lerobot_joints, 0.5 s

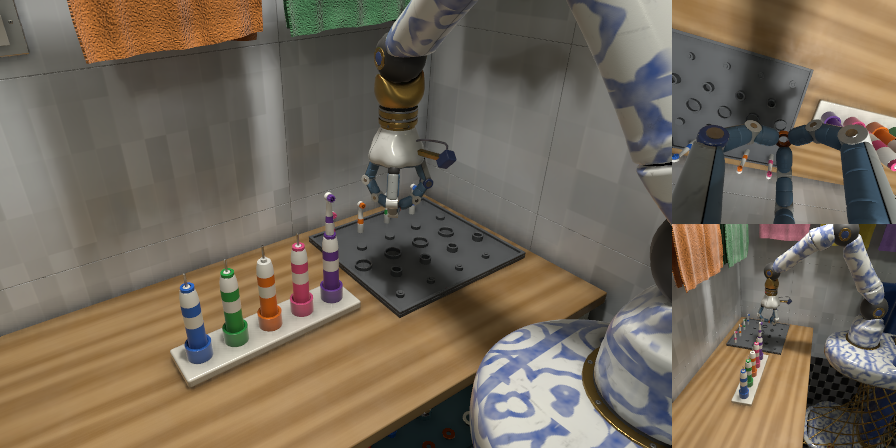R joints -10 29 -17 103 10 49 -85, 517 -22 161, 0 0 -100, 28 96 0, 14, tips 0 -15 132, 13 6 131, -13 8 131. Torso joints 578. Base. Camera -53 477 567, 72 -48 -50, -56 -83 -2
{"j1.pos": -10.2, "j2.pos": 29.0, "j3.pos": -16.5, "j4.pos": 103.1, "j5.pos": 10.2, "j6.pos": 49.4, "j7.pos": -85.0, "grip.pos": 10, "thumb_x.pos": 0.0, "thumb_y.pos": -15.0, "thumb_z.pos": 131.8, "index_x.pos": 13.2, "index_y.pos": 6.4, "index_z.pos": 131.3, "middle_x.pos": -12.5, "middle_y.pos": 7.6, "middle_z.pos": 131.1, "t1.pos": 577.6, "forward.pos": 0.0, "left.pos": 0.0, "turn_left.pos": 0.0}

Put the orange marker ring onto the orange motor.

{"j1.pos": -18.5, "j2.pos": 23.0, "j3.pos": -16.1, "j4.pos": 98.2, "j5.pos": 7.1, "j6.pos": 60.1, "j7.pos": -70.4, "grip.pos": 0, "thumb_x.pos": 0.0, "thumb_y.pos": -3.0, "thumb_z.pos": 122.8, "index_x.pos": -3.2, "index_y.pos": -1.7, "index_z.pos": 118.1, "middle_x.pos": 2.7, "middle_y.pos": -1.6, "middle_z.pos": 118.1, "t1.pos": 577.5, "forward.pos": -0.1, "left.pos": 0.0, "turn_left.pos": 0.0}
